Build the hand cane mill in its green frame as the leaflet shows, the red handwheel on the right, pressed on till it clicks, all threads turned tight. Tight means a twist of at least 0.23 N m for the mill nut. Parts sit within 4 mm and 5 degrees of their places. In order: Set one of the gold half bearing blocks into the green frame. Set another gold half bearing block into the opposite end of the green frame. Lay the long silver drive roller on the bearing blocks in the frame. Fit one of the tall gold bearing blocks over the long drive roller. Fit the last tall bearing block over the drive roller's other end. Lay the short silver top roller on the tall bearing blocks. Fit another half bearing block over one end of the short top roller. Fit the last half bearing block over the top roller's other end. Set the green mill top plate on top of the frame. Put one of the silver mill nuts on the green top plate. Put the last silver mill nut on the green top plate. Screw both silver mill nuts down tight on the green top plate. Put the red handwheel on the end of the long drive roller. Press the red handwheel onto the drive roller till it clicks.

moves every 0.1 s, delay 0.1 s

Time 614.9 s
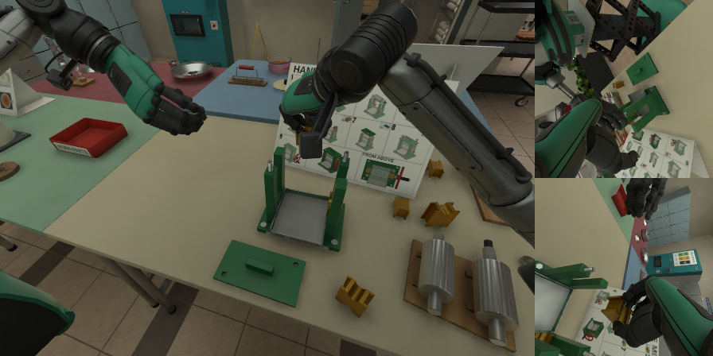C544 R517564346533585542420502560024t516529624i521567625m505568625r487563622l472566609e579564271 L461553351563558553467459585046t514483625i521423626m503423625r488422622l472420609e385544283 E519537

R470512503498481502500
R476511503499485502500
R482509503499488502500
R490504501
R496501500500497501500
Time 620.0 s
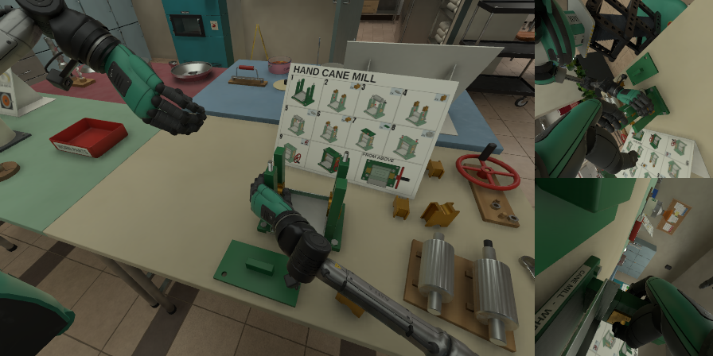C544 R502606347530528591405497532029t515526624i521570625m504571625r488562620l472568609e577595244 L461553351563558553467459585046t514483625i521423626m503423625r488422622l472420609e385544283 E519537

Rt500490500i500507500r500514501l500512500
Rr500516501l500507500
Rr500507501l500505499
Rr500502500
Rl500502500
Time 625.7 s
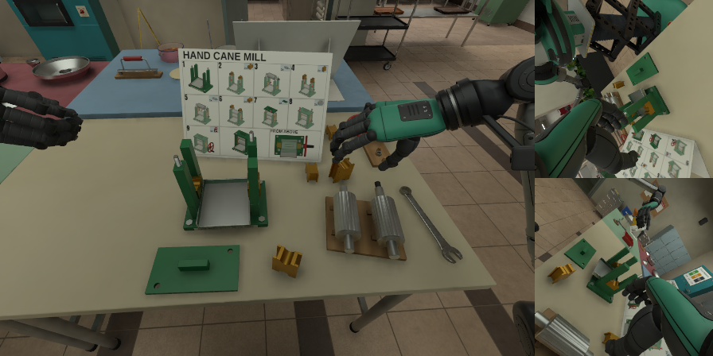C548 R546577329480596522403478507078t515500624i521593625m504593625r488593622l473593608e595588261 L419552329539558572438459567046t514483625i521423626m503423625r488422622l472420609e373543237 E497540

R540539493497504501500e504511467
R537540490498503501500e502511466
R534539488498503501500
R527534488498503501500
R520526491
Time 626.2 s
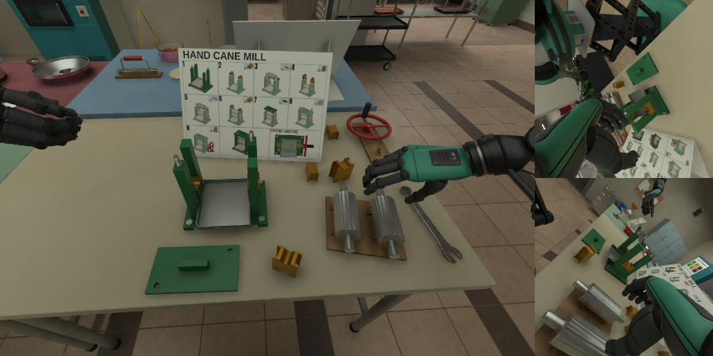C548 R564597324479596519404476514078t515500624i521593625m504593625r488593622l473593608e597593244 L419552329539558572438459567046t514483625i521423626m503423625r488422622l472420609e373543237 E497540

R511515495499501500500
hold
hold
hold
hold
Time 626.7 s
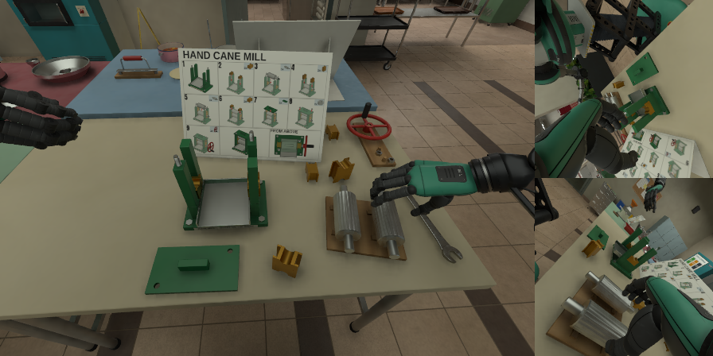C548 R568602322478596518404476515078t515500624i521593625m504593625r488593622l473593608e597594238 L419552329539558572438459567046t514483625i521423626m503423625r488422622l472420609e373543237 E497540

hold
R500499500
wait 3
R500510500t500505500i500495500m500495500r500495500l500497501
R500520501499499500500t500513501i499493501m500497500
R500527501t500504500i500497500r500499500
R501527501t500508500i500496500m500498500r500499500
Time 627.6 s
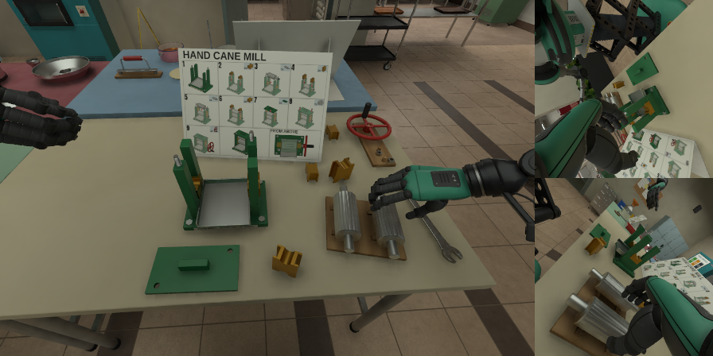C548 R568607322478596517404476514066t515508625i521588626m504590625r488589622l473589609e596595238 L419552329539558572438459567046t514483625i521423626m503423625r488422622l472420609e373543238 E497540

R500526500t500497500i500500499
R500522500
R500513500i500501500
hold
hold
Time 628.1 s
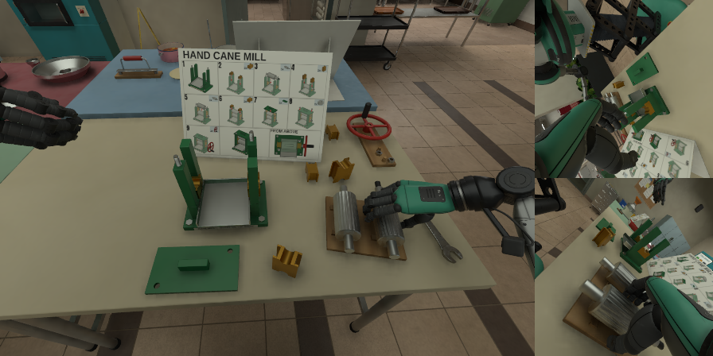C548 R568617322478596517404476514067t515506625i521588625m504588625r488589622l473588610e594596235 L419552329539558572438459567046t514483625i521423626m503423625r488422622l472420609e373543237 E497540

hold
Rt500502500i500496500m500497500r500498500l499500500
Rt500504500i500494500m500495500r500495500l499498500
Rm500495500l500498500
Rt500504500i500495500m500495500r500495500l500500499
Rt500504500i500495500m500495500r500495500l499502498
Rt500504500i500495500m500495500r500495500l499503498
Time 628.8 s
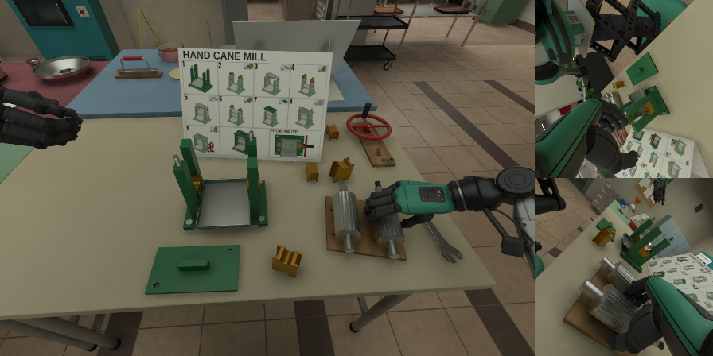C548 R568617322478596517404476514056t515510625i521581625m504582625r488583622l474583611e594596235 L419552329539558572438459567046t514483625i521423626m503423625r488422622l472420609e373543237 E497540

Rt500504500i500495500m500495500r500495500l499507498
Rt500504500i500499500m500495500r500495500
Rt500508499i500496500m500498500r500494500l500499500
Rt502529493i500485497m500493498r500496499l500498501
Rt504547483i499475493m500488496r500494499l500497501
Rt505552479i499472492m500486496r500492498l500498500
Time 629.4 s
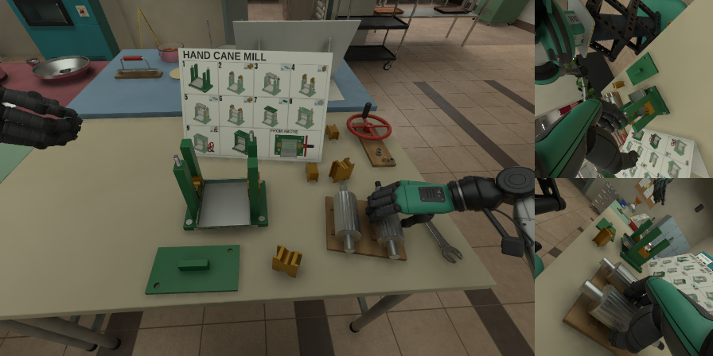C548 R568617322478596517404476514048t515514624i521576625m504577625r488578622l472587610e594596235 L419552329539558572438459567046t514483625i521423626m503423625r488422622l472420609e373543237 E497540

R500497500t505552478i499470491m500483496l501499500
R500488500
R499476500500501500500t505552477m501483495
R494464501501502501500i499470491l499504499
R486453501501504502500
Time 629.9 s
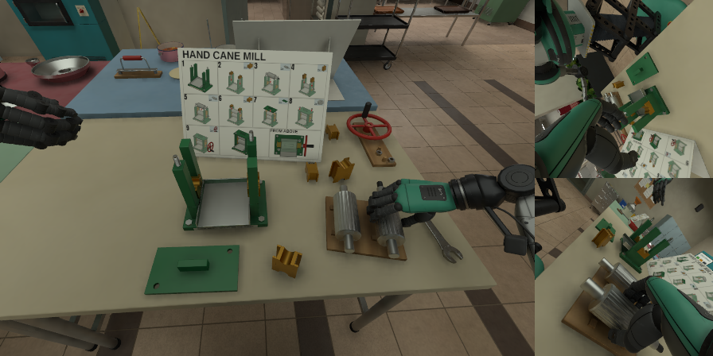C548 R568615322478596516404476515045t518515625i521576625m504576625r487576621l474583611e595596235 L419552329539558572438459567046t514483625i521423626m503423625r488422622l472420609e373543237 E497540

R472454503501507503500
R460459505501509505500e486507509
R453464505501511506500e481510508
R453463505502512506500e482509508
R454462503502512506500t501553476e485507510
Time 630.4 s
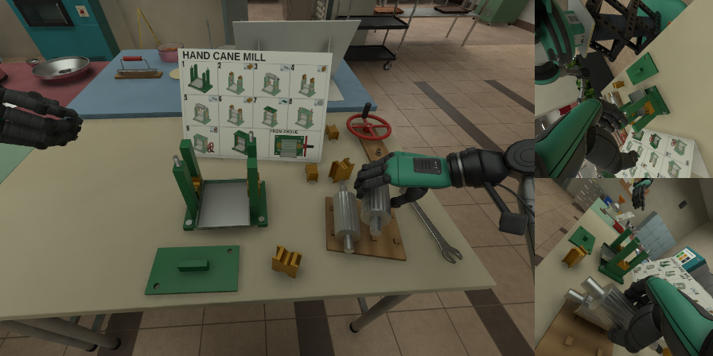C548 R554597325475595520408470526045t518515625i520576625m504576625r487576621l473586610e591598240 L419552329539558572438459567046t514483625i521423626m503423625r488422622l472420609e373543237 E497540

R454461502502511506500e485507513
R455460501503512506500
R455460501503512505500
R455460500503513505500
R455460500504513505500e477502524
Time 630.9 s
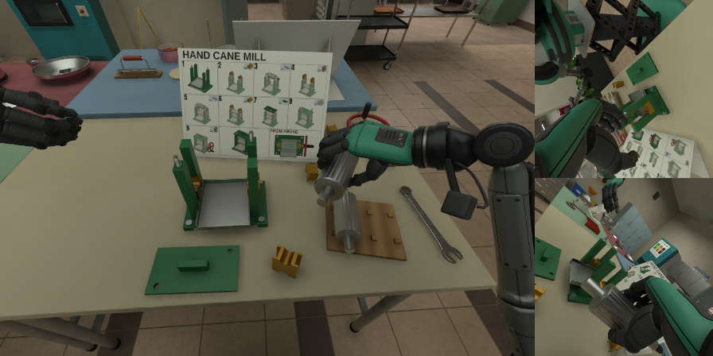C548 R531580327472592529419461543045t517515625i520575625m504576625r487576621l473586610e584600247 L419552329539558572438459567046t514483625i521423626m503423625r488422622l472420609e373543237 E497540

R455460500504514505500e472502527
R454461500504515505500t500553476e469500531
R453463500505516504500e467496532
R453463500506517504500e472491535
R454466501506518504500e484483540
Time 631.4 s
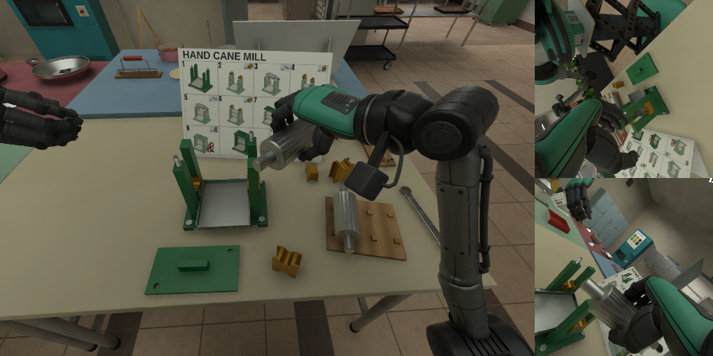C548 R508563329474587541435453559045t516515625i520575625m504576625r487576621l473586610e570599260 L419552329539558572438459567046t514483625i521423626m503423625r488422622l472420609e373543237 E497540

R456471501506518504500e492476543
R460479502507519504500e492475540
R464486503507519504500e487476534
R469495505507518503500e485481526
R473501507508518503500e483484518
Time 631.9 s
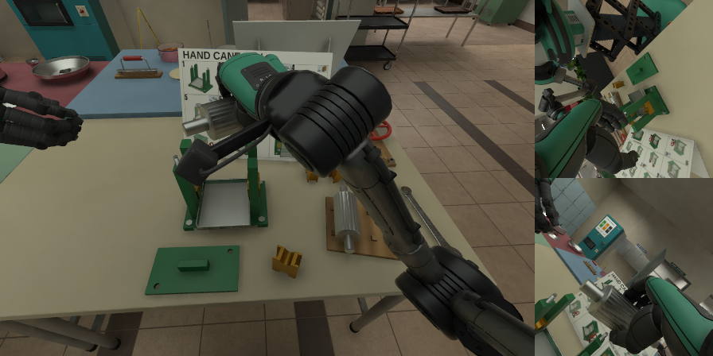C548 R487552331485581557459442571045t515514625i520574625m504575625r487576621l473586610e563588279 L419552329539558572438459567046t514483625i521423626m503423625r488422622l472420609e373543237 E497540

R477510508509518503500e482492509
R481517509509518503500e481500501
R486526510509518502500e484506495
R490530511509517502500e487508493
R494530509508514502500e492508493
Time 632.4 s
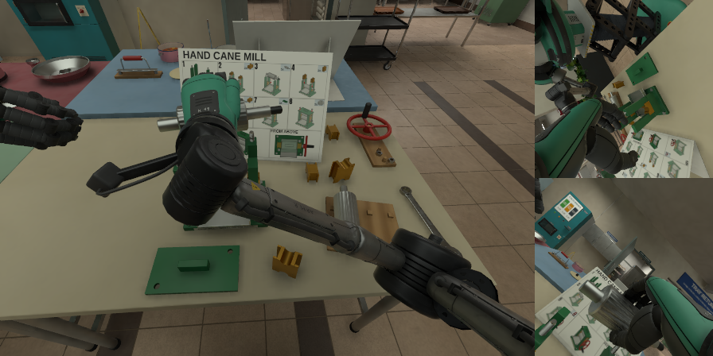C548 R477559337501571571484430570045t514514624i520574625m504575625r487576621l473586610e554585282 L419552329539558572438459567046t514483625i521423626m503423625r488422622l472420609e373543237 E497540

R497524507507510502500i500473492m500486496r501495500e494506494
R500512503504506501500e497503496
Re498501499
hold
hold
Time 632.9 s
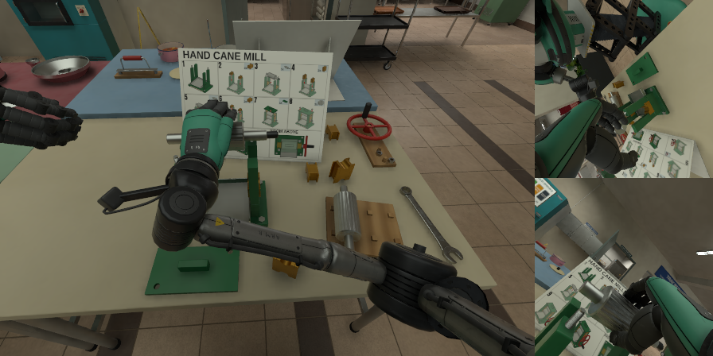C548 R475571341511564576496424565046t514513624i521573625m504575625r488576622l473586610e551588279 L419552329539558572438459567046t514483625i521423626m503423625r488422622l472420609e373543237 E497540

R500495498
R499503498500501499500
R499515497500503499500
R499527497499504499500
R499533497
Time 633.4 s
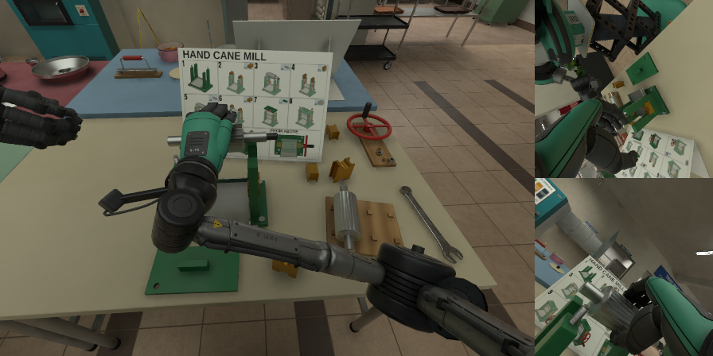C548 R475573341513564576497424565046t513514624i521573625m504575625r488576622l473586610e551589279 L419552329539558572438459567046t514483625i521423626m503423625r488422622l472420609e373543237 E497540

R499535498t505555476i500474491r500494499e506507492
R500536498e507506492
R500533498e506506493
R500529497e503506493
R500522497e502504494
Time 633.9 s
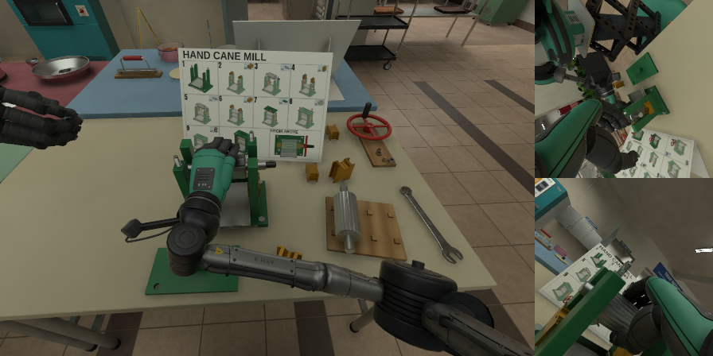C548 R475592341515564575498424565046t513513624i522573625m504574625r488576622l473586610e553593274 L419552329539558572438459567046t514483625i521423626m503423625r488422622l472420609e373543237 E497540

R500516498e501503496
R500508498t506556476i499475492e501501497
R501503498e500501499
R500497498
R500496498500500500500
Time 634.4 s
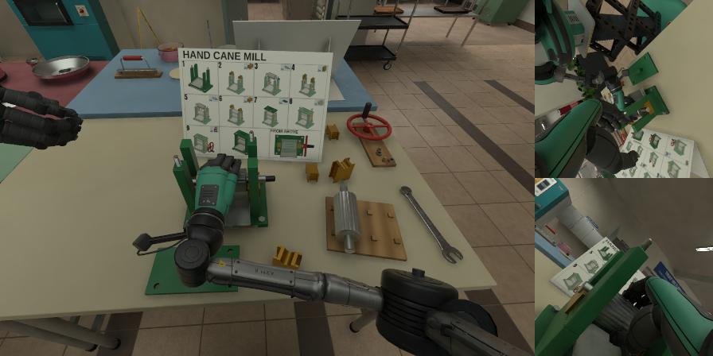C548 R475601340514564575498424565046t514513624i522573625m504574625r488575621l473586610e553594272 L419552329539558572438459567046t514483625i521423626m503423625r488422622l472420609e373543237 E497540

hold
R500498499t504545486i498481495m500490497r500496499
Rt501516498i499493499m500497499r500499500l500501500
Rt500499500i500501500m500501500r500501500
Rt500499500i501501500m500502500r500502500
Rt500500499i501503500m500503500r500503500l500502499
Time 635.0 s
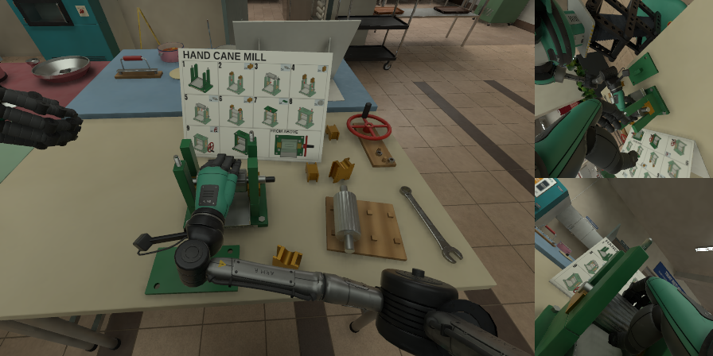C548 R475601341514564576498424565048t515510625i522573625m504574625r488575621l473586610e553594272 L419552329539558572438459567046t514483625i521423626m503423625r488422622l472420609e373543237 E497540

Rt500501499m500503500r500503500l500503499
Rt500498499i500506500m500505500r500506500l500506498
Rt500496500i499511500m500510500r500510500l500511496
Rt501494500i499512500m500512500r500512500l499512495
Rt501497500i499508500m500507500r500507500
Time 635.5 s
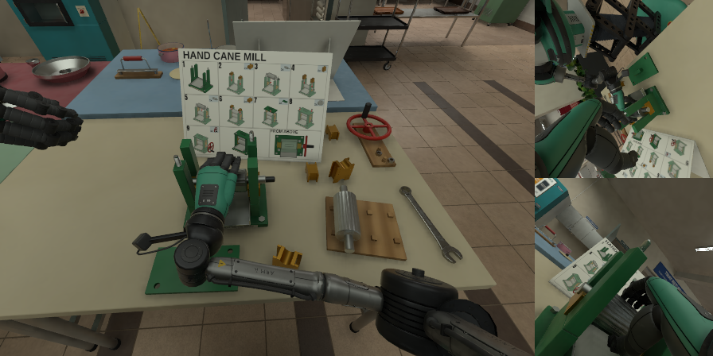C548 R475601341514564576498424565059t514506624i522580625m504581625r488583622l473593608e553594273 L419552329539558572438459567046t514483625i521423626m503423625r488422622l472420609e373543237 E497540

Rt501500500r500502500l500503498
Rt500502501r500499500l500499500
R500499498l500498501
R501496492t500502500l500498501
R501491483l500497502
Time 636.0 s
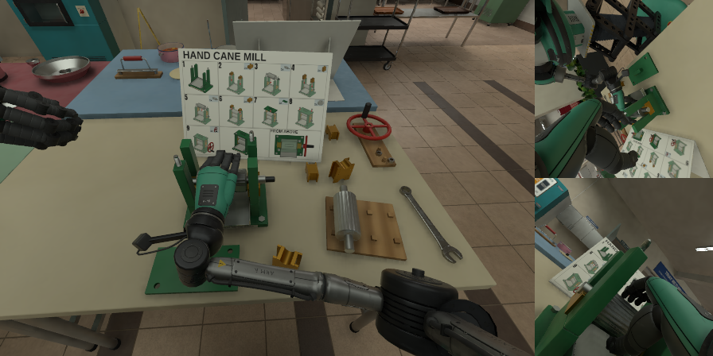C548 R475601340514564575498424565069t515504625i521588625m504588625r488589622l472600604e553594272 L419552329539558572438459567046t514483625i521423626m503423625r488422622l472420609e373543237 E497540

R502486475t500501500l500496502
R502484469l500496502
R502483467l500496502e500503496
R501484468l500497501
R501485474l500496501
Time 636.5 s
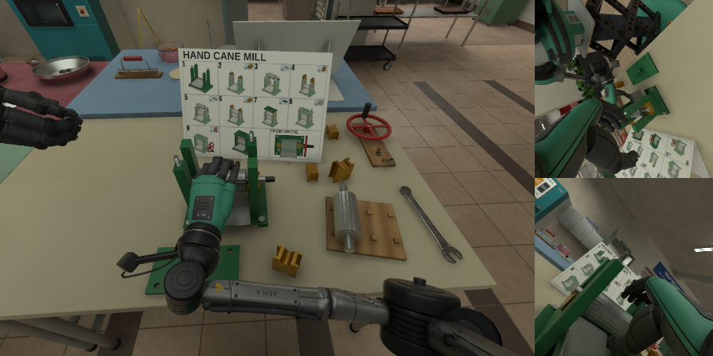C548 R475595328514564575498424565067t515506625i521588625m504588625r488589622l472595607e554596270 L419552329539558572438459567046t514483625i521423626m503423625r488422622l472420609e373543238 E497540

R501488480l500497501
R501493488
Rl501498501
Rl500499500
hold
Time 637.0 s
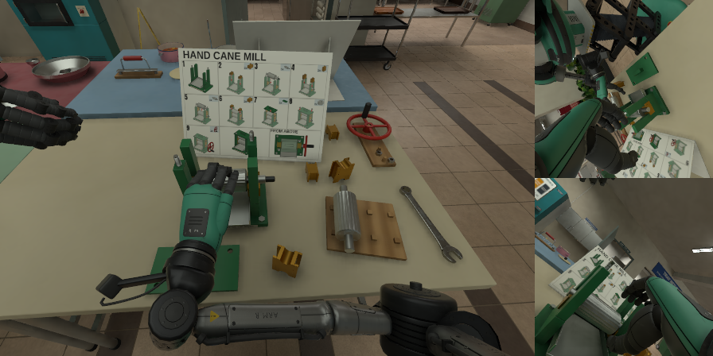C548 R476590319514564575498424565067t515506625i521588625m504588625r488589622l472590609e553597268 L419552329539558572438459567046t514483625i521423626m503423625r488422622l472420609e373543238 E497540

hold
R499490509497500501500t500504500i500495500m500495500r500495500l500496500
R499480518494501503500
R499468528491501504500m500495500r500495500e488490514
R501464534489500505500t500503500m500499500e486487517
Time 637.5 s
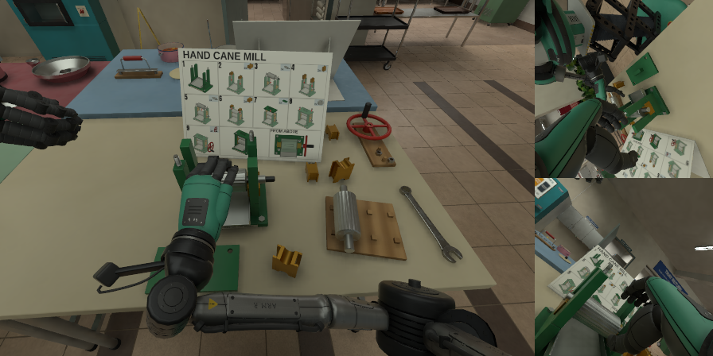C548 R476587323514567573499427568061t515508625i521584625m504585625r488585622l472586609e552596270 L419552329539558572438459567046t514483625i521423626m503423625r488422622l472420609e373543238 E497540

R505459538488500505500t500514499i500493500m500496500e486484519
R510460538488500504500t500501500i500499500m500499500
R516461538488499503500t500499500
R522464538488498502500i500503500e499478524
R528467536488498501500e509474528
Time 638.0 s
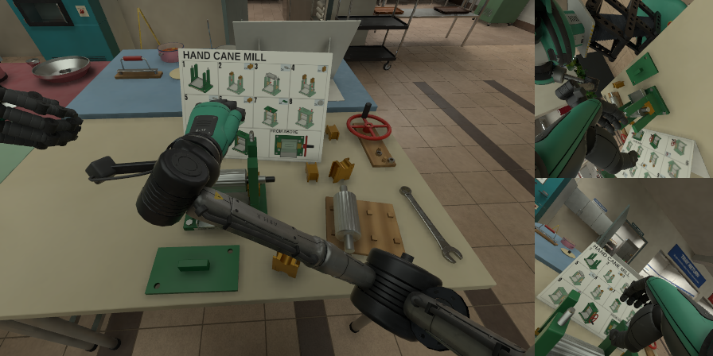C548 R479569340509582557504442582052t515514625i521581625m504582625r488583622l472585609e545589278 L419552329539558572438459567046t514483625i521423626m503423625r488422622l472420609e373543237 E497540

R534470534489498500500e512475525
R539476532489497498500e514480518
R542480529490497496500e521479517
R546486526491496494500e534475518
R549492523491496493500e538479514
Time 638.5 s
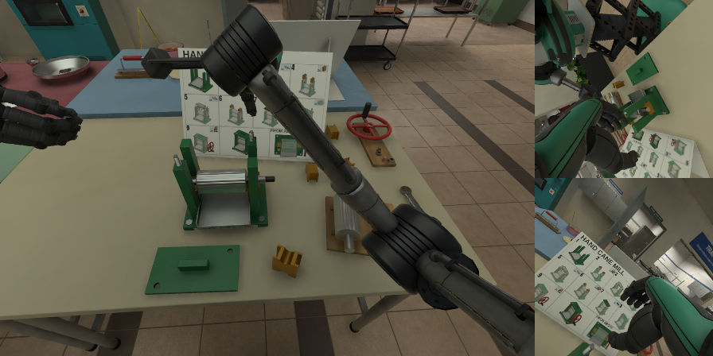C548 R495556357508591540500460592055t515512625i521582625m504582625r488583622l472585609e551577289 L419552329539558572438459567046t514483625i521423626m503423625r488422622l472420609e373543237 E497540

R551499520492496491500e534487506
R550504517493496490500e530493500
R549510513494495487500
R548517510494495485500
R544524507495496483500
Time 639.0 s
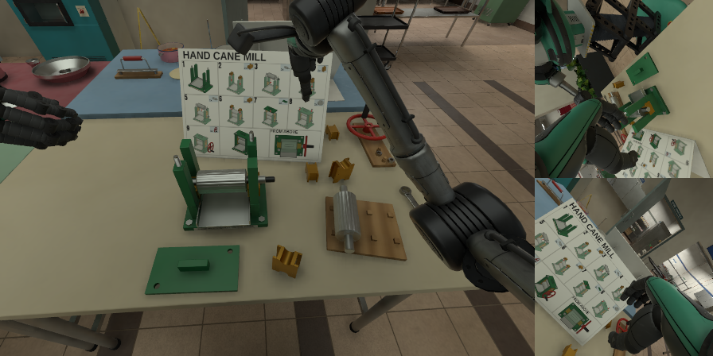C548 R521556366521594528487474596055t515512625i521582625m504582625r488583622l472585609e568571292 L419552329539558572438459567046t514483625i521423626m503423625r488422622l472420609e373543237 E497540

R540529504496496483500
R533532501498496482500
R528535499498496481500
R521537497499497481500
R517539495499498481500
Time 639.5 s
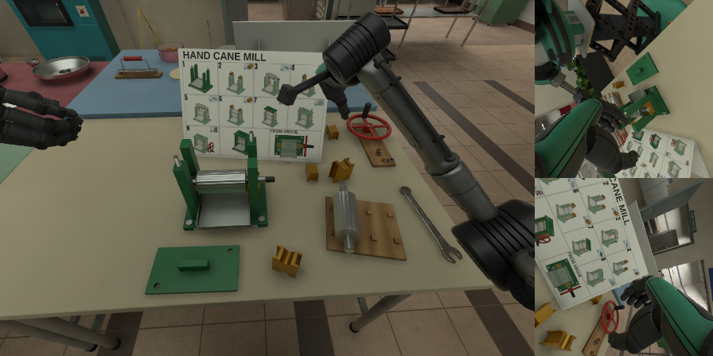C548 R540571367546585525474487596055t515512625i521582625m504582625r488583622l472585609e582573286 L419552329539558572438459567046t514483625i521423626m503423625r488422622l472420609e373543237 E497540

R511540494500498481500
R507542494500499481500
R503542494501499482500
R500541493501499483500
R498534493501499485500e498506496
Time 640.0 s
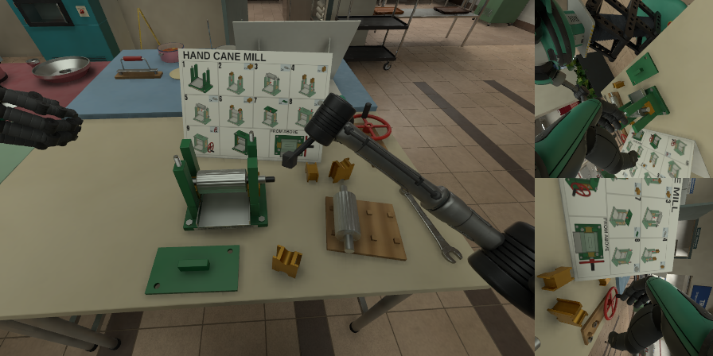C548 R547590365571566526468496595055t515512625i521582625m504582625r488583622l472585609e586578280 L419552329539558572438459567046t514483625i521423626m503423625r488422622l472420609e373543237 E497540

R498527495501500488500e497504499
R499514498
R500506499500500498500
hold
hold
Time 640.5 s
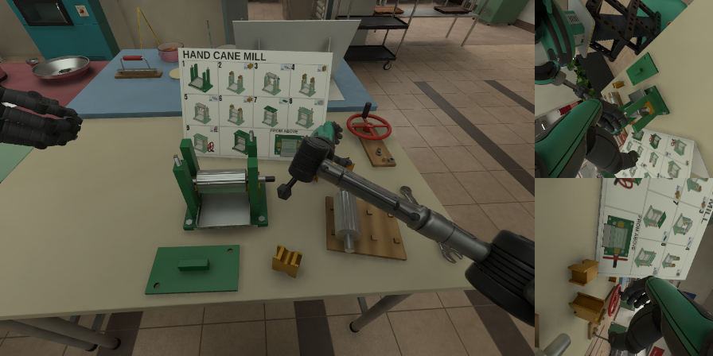C548 R547601363580553527468501595055t515512625i521582625m504582625r488583622l472585609e586580279 L419552329539558572438459567046t514483625i521423626m503423625r488422622l472420609e373543237 E497540

hold
R502509501t500501500i500499500m500499500r500495500l500495500
R505518502t500513499i500493500m500496500
R507525502t500502500i500498500m500498500r500498500l500497500
R508524503t500509499i500495499m500497499r500498500l500499500
R507524502t500497500i500499500m500498500l500499500
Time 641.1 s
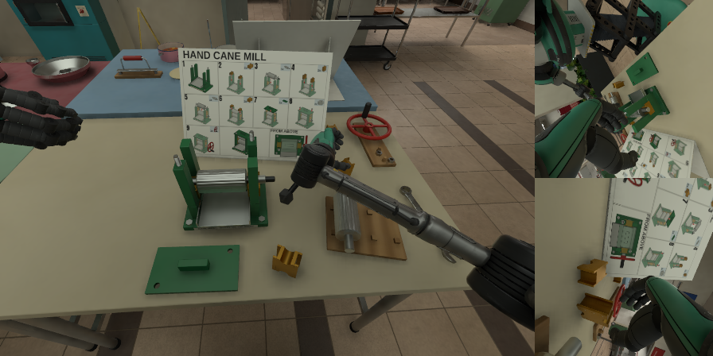C548 R549607363580553527468501595045t515519624i521578626m504579625r488579622l472581609e586581277 L419552329539558572438459567046t514483625i521423626m503423625r488422622l472420609e373543237 E497540

R506520502i500499500
R503513501
hold
hold
hold
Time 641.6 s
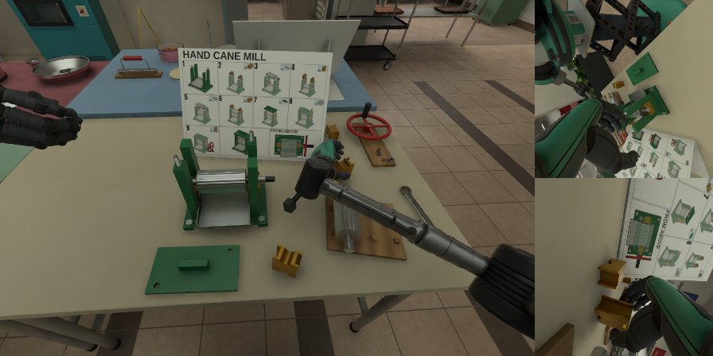C548 R551615364580553527467501595046t515516624i521577625m504578625r488578622l472580609e586583275 L419552329539558572438459567046t514483625i521423626m503423625r488422622l472420609e373543237 E497540

Rt500505500i500495500m500494500r500494500l500493500
Rt500511500i500489500m500489500r500489500l500488500
Rt500511500i500488500m500488500r500488500l500487500
Rt500510500i500495500m500495500r500495500l500494500
Rt500503500i500498500m500495500r500496500l500497500
Rt501508498i500494499m500497499r500495500l500496500
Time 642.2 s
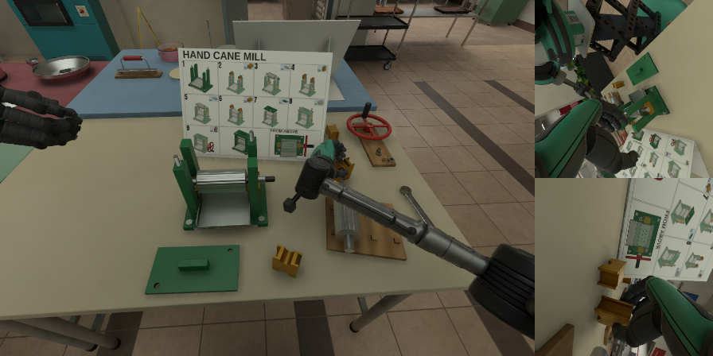C548 R551615364580553527467501595027t515526625i521567626m504567626r488566622l472567609e586583275 L419552329539558572438459567046t514483625i521423626m503423625r488422622l472420609e373543237 E497540

Rt503527490i499484495m500491497
Rt505541480i499476491m501487494
R500493500t504538482i499478491
R500482500t504536484i499476492m501486495r500494498l501498500
R495469496499497501500t502533486i498477492m500487495
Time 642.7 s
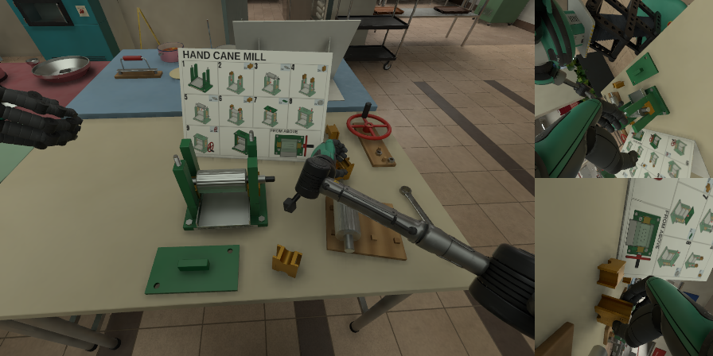C548 R551614364580553527467501594022t517530624i522567626m505566625r488562622l472563609e586583275 L419552329539558572438459567046t514483625i521423626m503423625r488422622l472420609e373543237 E497540

R485461488499491501500t501527489i498479493m500490497
R476457481498485501500t500522492i498481494m500492497r500499500l500499500e513488501
R472457478498482501500t499517495i498484495m500493498e514487501
R472458479498480501500t498513496i498486496m500494498r500501501e513487502
R473461479498480501500t498511497i499487496m500495498
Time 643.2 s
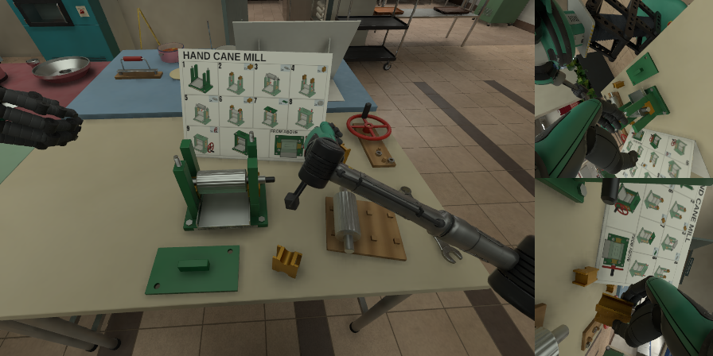C548 R541595358572556542448503586022t517529624i521568626m504565625r488557620l473561609e591579276 L419552329539558572438459567046t514483625i521423626m503423625r488422622l472420609e373543237 E497540

R474461481498480501500t498510497i499489497m500496499
R475461483499480501500i499488497m500497499
R476464484499480502500t498512497i499488497
R476466485499480502500t498515496i499487496m500497498r500499500
R477468486500480501500
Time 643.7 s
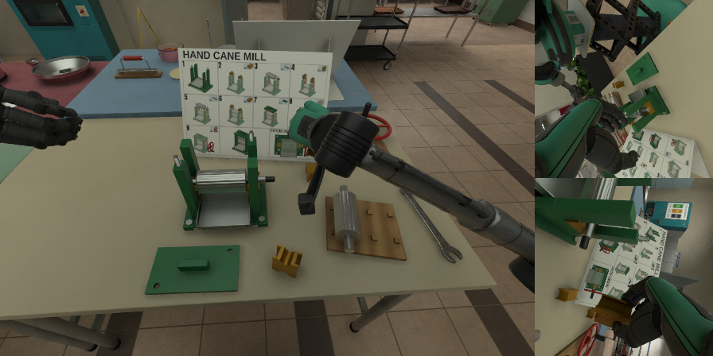C548 R528577350552559562422503563023t516528624i521567626m504564625r488558621l473561609e596573277 L419552329539558572438459567046t514483625i521423626m503423625r488422622l472420609e373543237 E497540

R476470488500480501500t499517495i499486496m500495498l500499500
R475473489501480502500t500518495i500486496r500499500
R474476490501480502500t500520494i500485496m501494499
R473480490501479501500r500499500
R471484490502479501500t500519494
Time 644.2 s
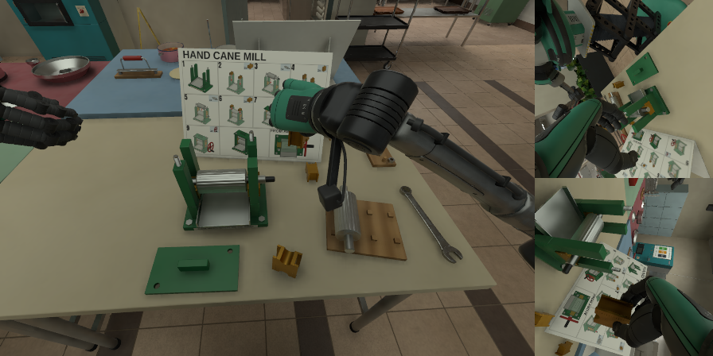C548 R514565345527559576405501533022t515528624i522566626m504564626r488556621l473560609e597569279 L419552329539558572438459567046t514483625i521423626m503423625r488422622l472420609e373543237 E497540

R468489490503480501500t500516495i498487496
R465494490503481501500t500514496i498488496m500495498
R465499491503483500500t499512497i499489497m500496498
R469501492503486500500t499511497i499490497r500501500
R478502494503490500500t499510498m500497499
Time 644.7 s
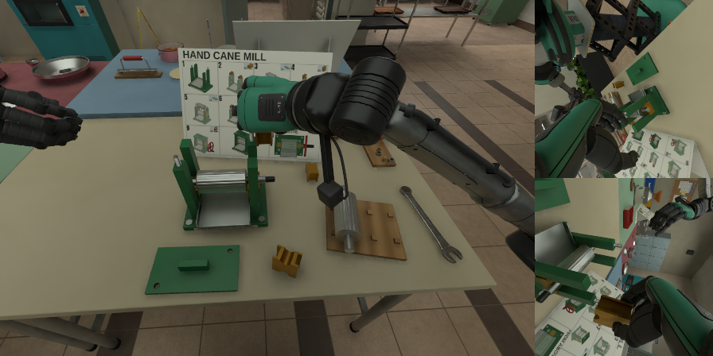C548 R497561341501555583400500501023t515527624i522566626m504564626r488556621l473560609e594568282 L419552329539558572438459567046t514483625i521423626m503423625r488422622l472420609e373543237 E497540

hold
R498500498
hold
Ri500491498m500498499
Rt500509498i500492498
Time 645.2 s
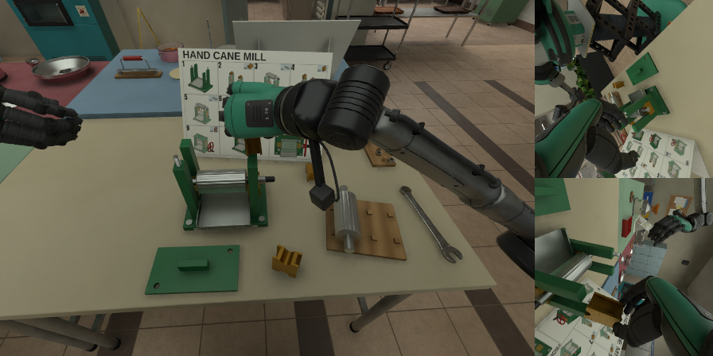C548 R493562340495554584400500495015t514531624i521561625m504561625r488557621l473560609e592569283 L419552329539558572438459567046t514483625i521423626m503423625r488422622l472420609e373543237 E497540

R500501500t501496501i500505501m500502500r500507501l500506500
Rt501494502
Rr500506500
hold
hold
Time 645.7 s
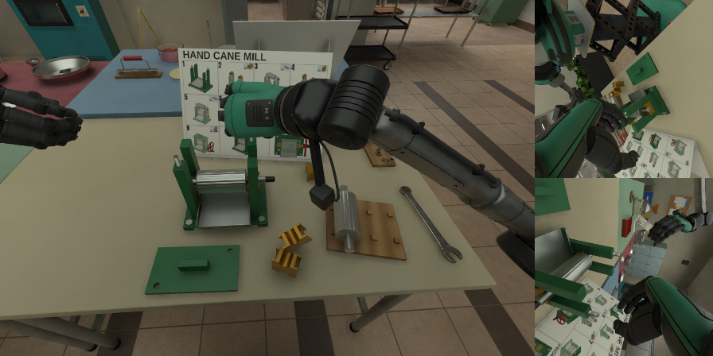C548 R493562340495554584400500495018t515531624i521563625m504563625r488563622l473566609e592569283 L419552329539558572438459567046t514483625i521423626m503423625r488422622l472420609e373543237 E497540

hold
hold
hold
hold
hold
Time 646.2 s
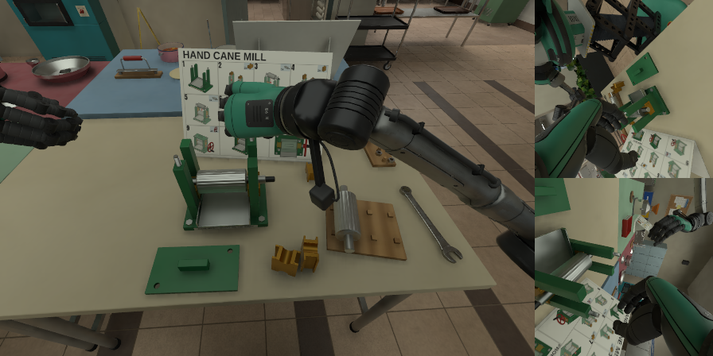C548 R493562340495554584400500495018t515530624i521563625m504563625r488564621l472566609e592569283 L419552329539558572438459567046t514483625i521423626m503423625r488422622l472420609e373543237 E497540

R503501494499495499500t500499500i500501501m500502501r500501500l500501500
R506503489498491499500t500493500i500507501m500507501r500507500l500507500
R510505484497486498500t500487500i500512500m500513500r500513500l500513500
R512506481496483497500t500483500i500516500m500516500r500517500l500514500
R513508479496481497500t500487500i500513500m500513500l500513500
